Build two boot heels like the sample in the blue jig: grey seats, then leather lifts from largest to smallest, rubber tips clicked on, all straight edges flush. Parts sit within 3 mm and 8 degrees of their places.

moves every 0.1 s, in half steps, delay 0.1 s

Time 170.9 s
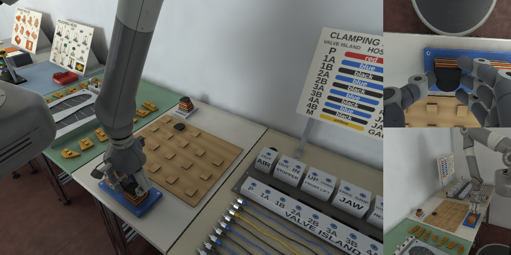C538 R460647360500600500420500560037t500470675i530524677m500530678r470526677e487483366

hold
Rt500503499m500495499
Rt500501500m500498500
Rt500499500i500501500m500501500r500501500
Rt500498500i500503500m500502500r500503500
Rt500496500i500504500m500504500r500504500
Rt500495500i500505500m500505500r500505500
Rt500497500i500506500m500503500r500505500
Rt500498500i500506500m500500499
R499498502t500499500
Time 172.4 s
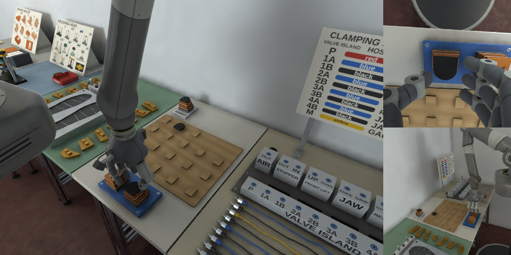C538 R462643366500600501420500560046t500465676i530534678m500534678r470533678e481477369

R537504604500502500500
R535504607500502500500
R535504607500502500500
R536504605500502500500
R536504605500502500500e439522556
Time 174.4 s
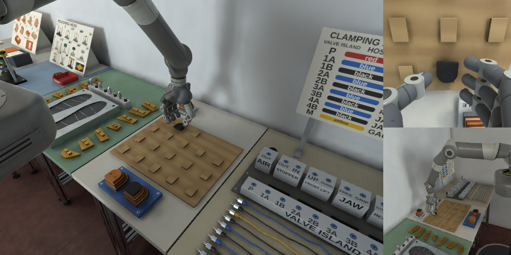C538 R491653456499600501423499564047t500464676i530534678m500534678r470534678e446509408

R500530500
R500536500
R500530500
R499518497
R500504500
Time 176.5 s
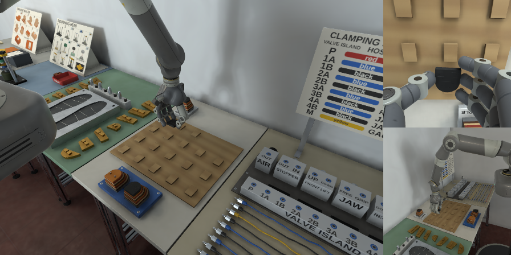C538 R484648443500600502423499564036t500470676i530525678m500529679r470526678e445498406

R440490405
R440492405
R443492405499498502500
R442492406
R442492406499498502500
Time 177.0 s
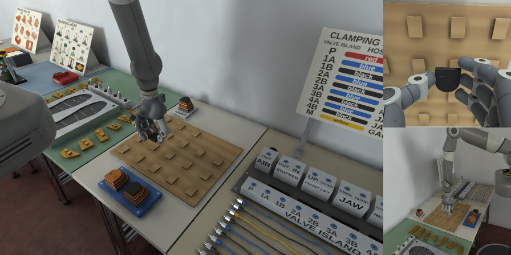C538 R468646417501600502422499562036t500470676i530525678m500529679r470526678e448482398

R440492405498498499500
R442490406498498499500
R442492406e548488464
R443494409499498502500e555500464
R444500415e550512475
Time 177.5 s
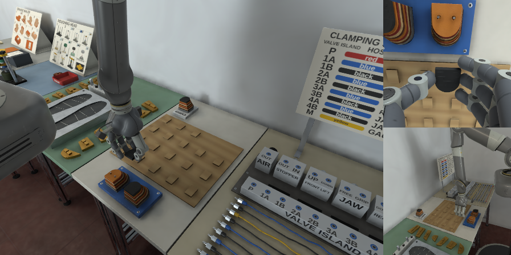C538 R452643391501600501421500561036t500470676i530525678m500529679r470526678e458476389

R447504424
R458506444
R470508461
R484504480
hold
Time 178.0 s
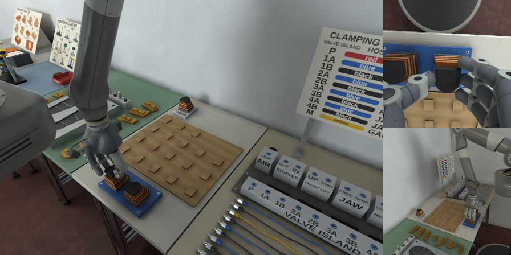C538 R441644375501600501421500561036t500470676i530525678m500529679r470526678e468481385

R500500500
hold
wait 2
R500502500503500502500
R501506498505500503500
R504508498
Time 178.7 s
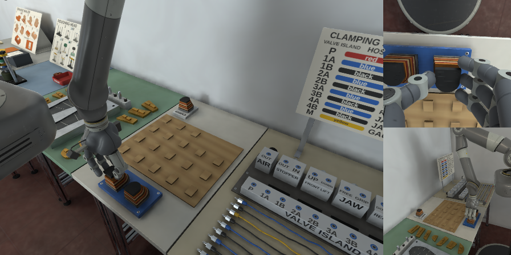C538 R440645375500600502421499561036t500470676i530525678m500529679r470526678e470482384

R503508499
R497508501
R498508499
hold
R502500501
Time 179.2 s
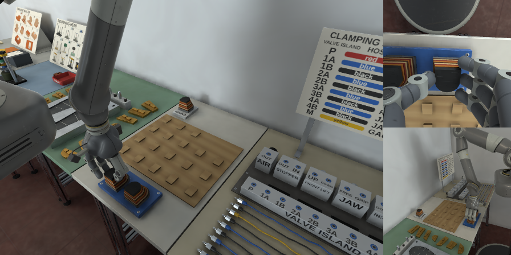C538 R440647375499600503421498561036t500470676i530525678m500529679r470526678e473485384

Rt500505499i500499500m500492498r500499500
hold
Rt500504500m500494499
Rt500501500i500501500m500498500
Rt500499500m500501500r500502500
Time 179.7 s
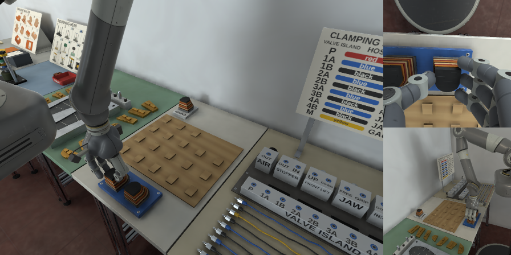C538 R441647375499600503421497561037t500470676i530524678m500530679r470525678e473485384

Rt500498500i500503500m500502500r500503500
Rt500496500i500504500m500503500r500505500
Rt500495500i500505500m500504500r500505500
Ri500507500m500504499r500507500
Ri500506500m500502499
hold
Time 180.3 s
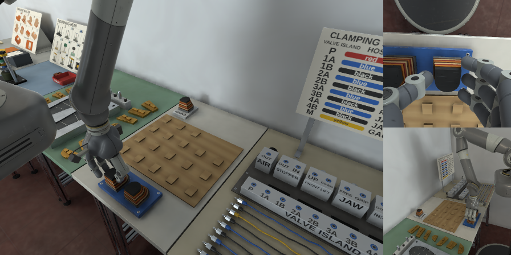C538 R441647375499600503421497561047t500465676i530531678m500534679r470532678e473485384

hold
R500498500
R500484500i500501500
R496472502
R478476515498500499500
R464490529496500499500e440482537
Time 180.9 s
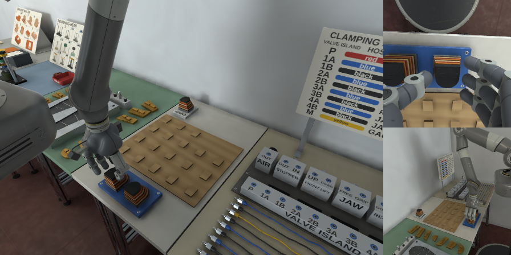C538 R440644375499600503421497561048t500464676i530534678m500535678r470534678e471481383

R465502532496500499500e444494537
R476506522497500498500e460504528
R487510508
R496514502
R499518502
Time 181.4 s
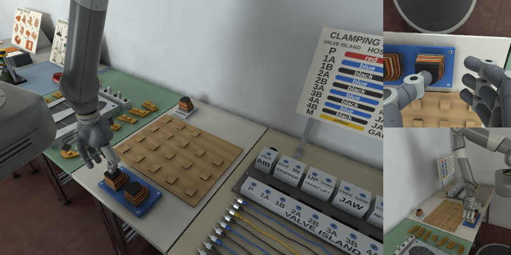C538 R433643381501600500421501561049t500463676i530534678m500535678r470534678e459479391

R499520502
R499508502
R503494499
R517490485
R533494472
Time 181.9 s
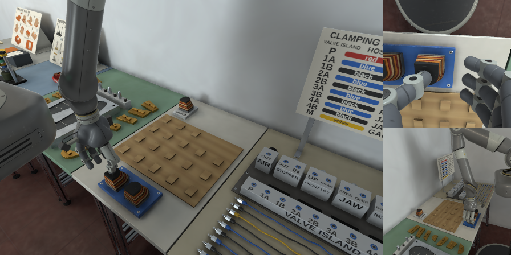C538 R433643381502600499421502561049t500463676i530534678m500535678r470534678e457479392

R536504471
R527512477
R515520488e535526490
R505524496
R501518498
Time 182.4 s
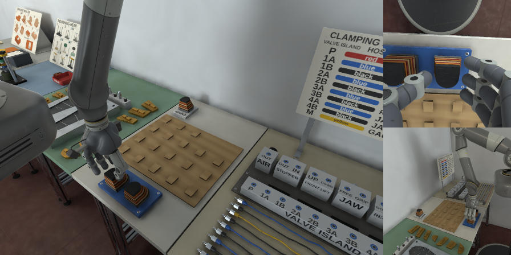C538 R440645375500600500421500561048t500463676i530534678m500535678r470534678e469482385

hold
hold
R500498500
hold
hold
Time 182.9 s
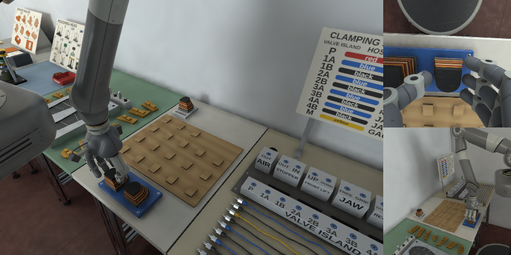C538 R441647375500600501421500561048t500463676i530534678m500535678r470534678e470485386

Rt500504500i500496500m500496500r500497500
Rt500505500m500495500r500496500
Rt500505500i500496500m500495500
Rt500505500i500496500m500495500r500496500
Rt500501500i500500501m500499500r500500501
Rt500503499i500499500m500499499
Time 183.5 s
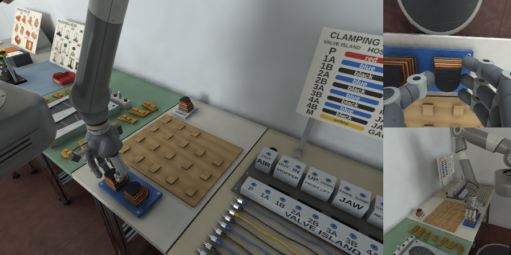C538 R441647375500600500421500561038t500469676i530530678m500530678r470530678e470485386

Rt500505499m500497499r500499500
Rt500505498
Rt500506498i500498499m500495499r500497499
R500498500
R500494500t500504499i500498500
Rm500494499r500499500
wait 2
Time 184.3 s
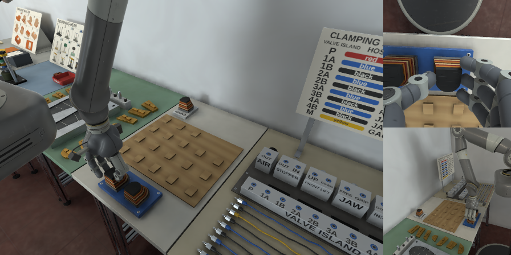C538 R441647375500600501421500561037t500471675i530528677m500531678r470528678e470484386

hold
hold
R500502500
R500504500
hold
R500500500
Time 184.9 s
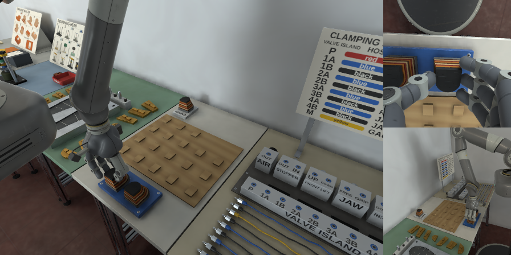C538 R441647375500600500421500561037t500471675i530527678m500531678r470527678e470484386

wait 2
Rt500502500m500497500
Rt500501500m500500501
Rt500498500i500502500m500502500r500502500
Rt500497500i500503500m500503500r500503500
Rt500496500i500505500m500504499r500505500
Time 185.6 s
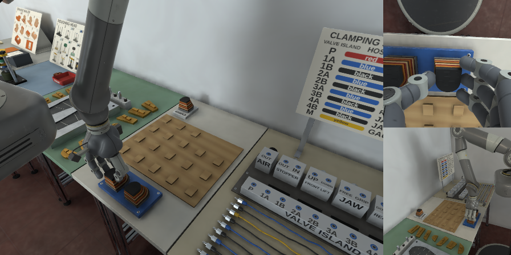C538 R441647375500600501421500561039t500469676i530528678m500532679r470528678e470484386

Rt500492500i500509500m500508499r500509500
Rt500484500i500516500m500515499r500516500
Rt500483500i500516500r500516500
Rm500509500
hold
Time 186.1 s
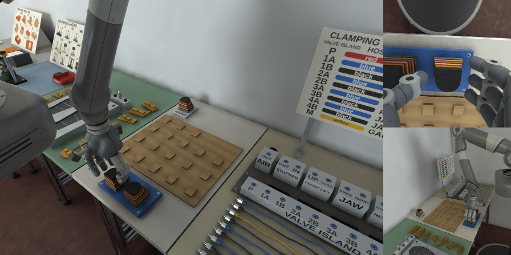C538 R441647375500600500421500561069t500454676i530544678m500546678r470545678e470485386

hold
hold
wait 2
R502490501
R501472503
R508452506
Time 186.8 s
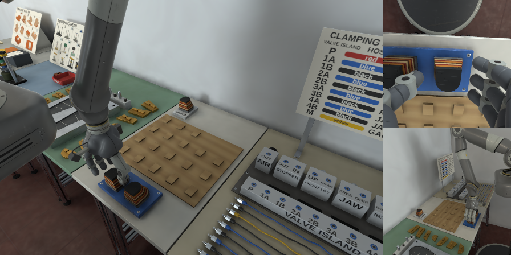C538 R441646375500600501421500561075t500450676i530548678m500548678r470548678e469483386

R521434512
R532426514
R539428516
R539438514
R531454511
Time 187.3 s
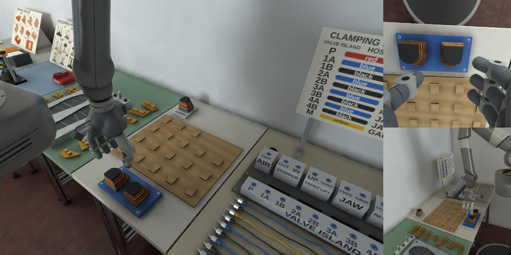C538 R447629378501600501421500561075t500450676i530548678m500548678r470548678e457462377

R519474508
R508490503
hold
R500500500
hold
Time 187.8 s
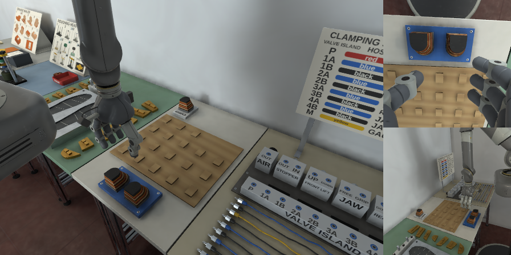C538 R452622380500600501421500561075t500450676i530548678m500548678r470548678e451454373

hold
hold
hold
hold
hold
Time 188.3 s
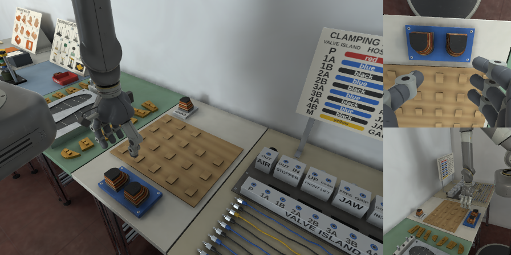C538 R452622380500600500421500561075t500450676i530548678m500548678r470548678e451454373

hold
hold
hold
hold
hold
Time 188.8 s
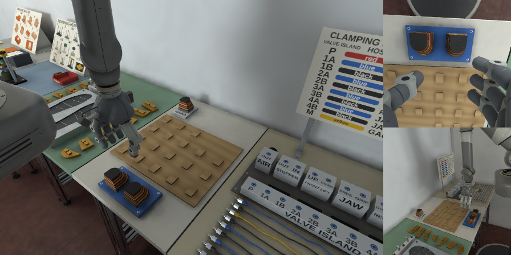C538 R452622380500600500421500561075t500450676i530548678m500548678r470548678e451454373

done
